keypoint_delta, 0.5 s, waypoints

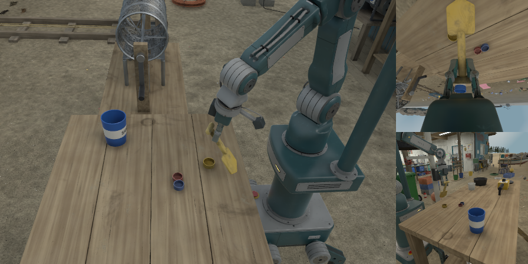R 89 566 690, -15 98 10, -32 5 -95, 15. Base. Camera 729, 4 63 78, 100 -6 0

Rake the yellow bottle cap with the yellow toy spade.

R543511486437482499477491532 B500500500
